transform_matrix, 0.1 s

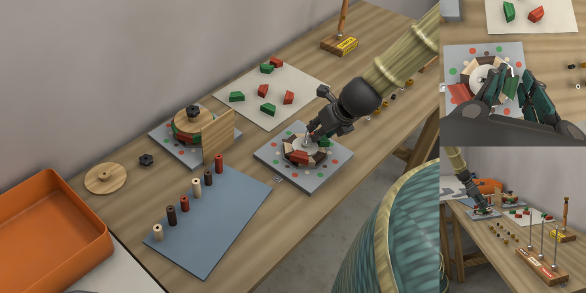R 636 -50 80, 49 9 -87, 20 -98 0, 32. Camera -131 351 865, 69 -11 -71, -18 -98 -2
matrix: 0.852 0.197 0.486 0.636 0.172 -0.980 0.095 -0.050 0.495 0.003 -0.869 0.080; gripper: 0.032

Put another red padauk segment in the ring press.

matrix: 0.852 0.197 0.486 0.636 0.173 -0.980 0.095 -0.050 0.495 0.003 -0.869 0.083
